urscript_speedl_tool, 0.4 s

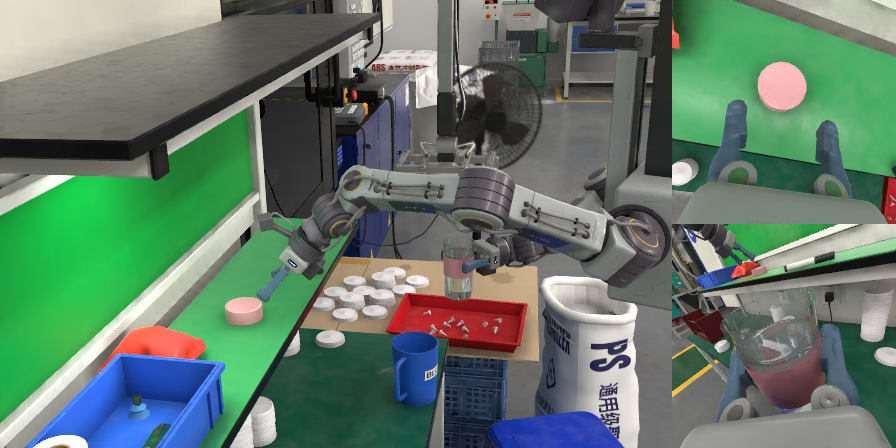R 239 666 1603, -91 0 -42, -42 0 91, 70. L -135 565 1285, -65 75 15, 22 0 98, 72. Base. Camera 937, -1 33 94, 100 4 0

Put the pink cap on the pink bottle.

speedl(in_tool([0.038, -0.120, 0.132, -0.28, -0.01, 0.01]), a=5) # right
rq_move(142) # right
speedl(in_tool([0.025, -0.004, 0.089, 0.00, 0.00, 0.00]), a=5) # left
rq_move(1) # left
set_base([0.000, 0.000, 0.000])
